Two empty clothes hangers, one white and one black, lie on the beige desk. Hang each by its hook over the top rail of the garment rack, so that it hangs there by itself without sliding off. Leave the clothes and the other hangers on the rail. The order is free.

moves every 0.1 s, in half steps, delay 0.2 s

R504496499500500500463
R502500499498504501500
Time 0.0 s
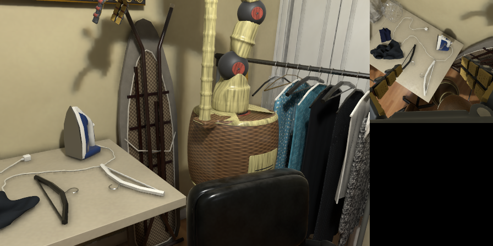C517 R419504589460590515534499594132e549434603

R500506498491510502500
R499520496483520504500
R497532495474532504500
R494546492464542505500
R492554490457552506500
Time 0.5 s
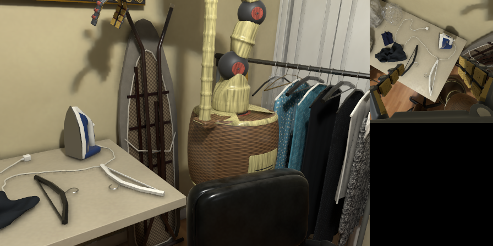C517 R418508588460591511546510588117e549434602

R492560490455556505500
R490560489456558503500
R492562490455560499500
R495562488455560497500
R496564491456560493500
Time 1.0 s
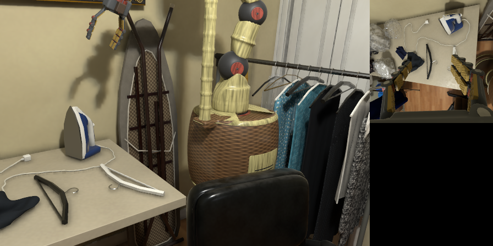C517 R415524586458591496580539546095e545435602

R496566491459560492500
R498568491459560490500
R498570491460560488500
R500570490463562484500
R502572492463562483500
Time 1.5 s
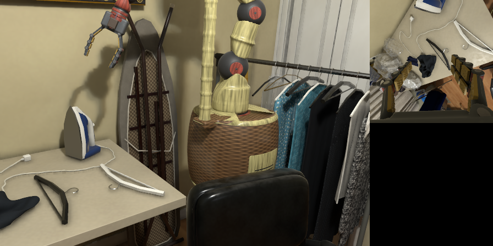C517 R413542583460590484591537483095e538437602

R504574493466560479500
R506574493467560477500
R508576494469562476500
R510580494469562474500
R514582495472560470500
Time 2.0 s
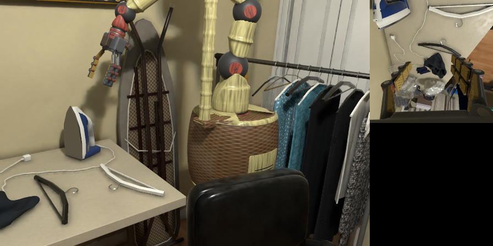C517 R413561581467591477570508429095e525441601

R514584495473560467500
R517588498478560466500
R519590499481560462500
R523592500484558459500
R525596500486558457500
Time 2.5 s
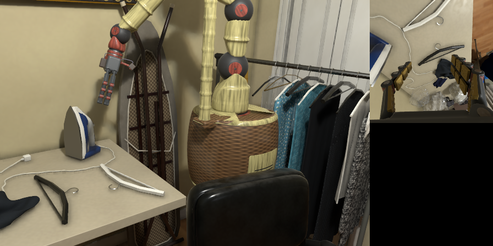C517 R416584581480594472520476405095e507447602

R526602502491556454500
R528604505495556453500
R530606505500554451500
R530606505502552449500
R528602505506548450500
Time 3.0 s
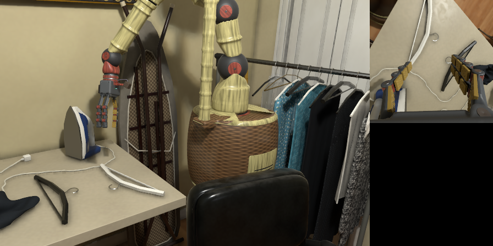C517 R423611581505595469461473412095e484461603

R523592506509542455500
R517570504508530467500
R512544503507520479500
R510520500505512489500
R506506500
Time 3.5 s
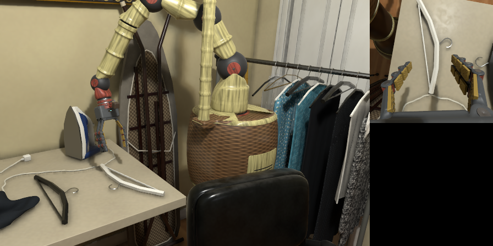C517 R427632583528591469429498429095e465479603

hold
hold
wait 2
R504496499
R504494499
R504492499
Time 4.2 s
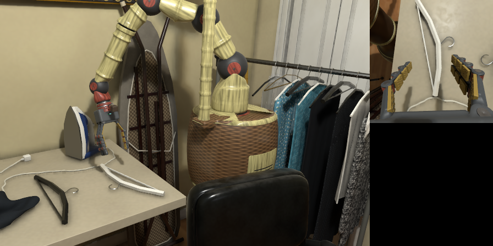C517 R427633583529591470428500431095e464481603

hold
hold
hold
R500510498
R501528494
R500552492500498500500
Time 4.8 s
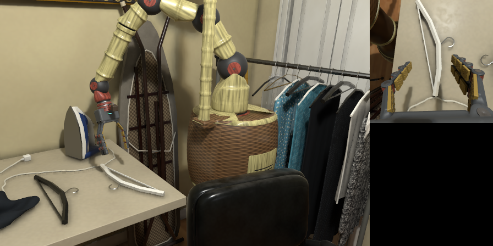C517 R428633583529591470428500431095e464481603

R499566489
R498570491
R499564496
R500556500500500502500
R504550501
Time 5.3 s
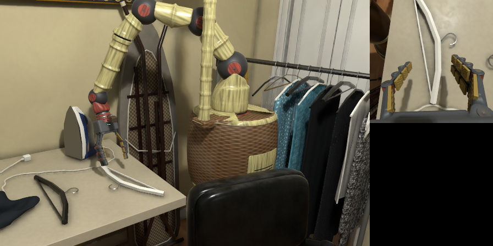C517 R427648580530590470429501430095e456494602

R504538499
R504524499
R500508500
R502500500
hold
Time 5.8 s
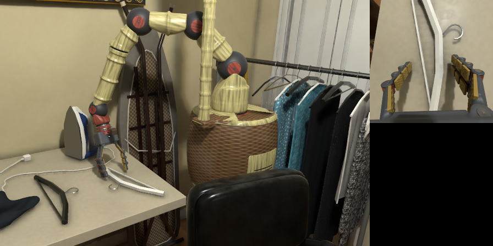C517 R427658580530590470429500430095e453501602

hold
R502496499500500500460
R502496499500500500460
R502496500500500500460
hold
hold
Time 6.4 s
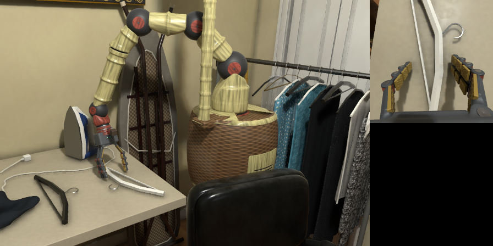C517 R427658580530590470429500430095e453501602

R502498499500500500460
R502498499500500500460
R502496499500500500460
R504498501500500500460
R506498501500500500460
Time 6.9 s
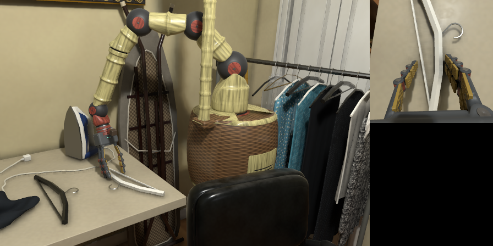C517 R426658580530590470429500430060e453501602

R504498501500500500490
R504498499500500500490
R502498499500500500490
hold
R502494499
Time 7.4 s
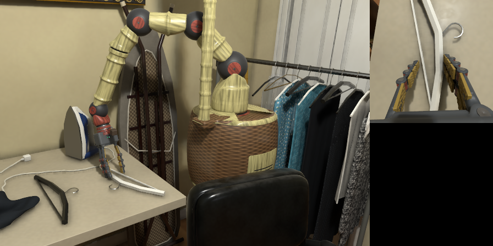C517 R427658581530590469429500430059e453501602

R502484499
R504464499
R506442501
R510422502
R514412501
R515420500
